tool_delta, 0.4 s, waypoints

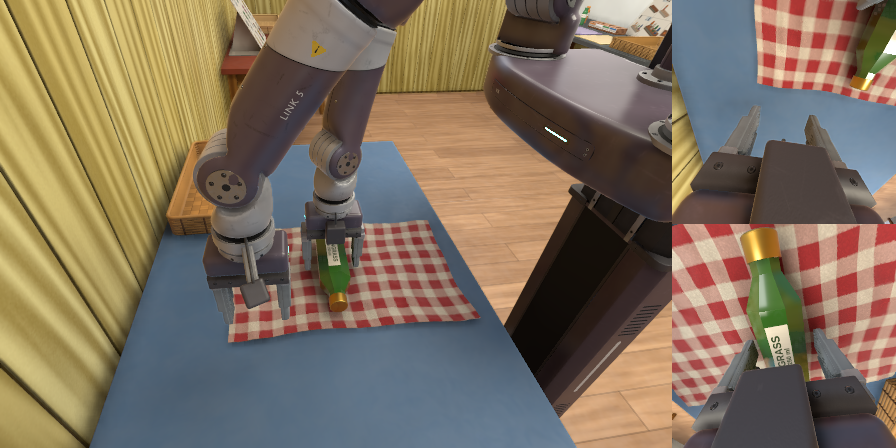R 4 482 491, -1 100 0, -99 -1 -12, 81. L -99 407 314, -1 100 0, 99 1 12, 65. Base. Camera 509, 2 63 78, 100 -3 0

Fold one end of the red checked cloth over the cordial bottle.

R491510449500500500500 L523482512500500500500 B500500500
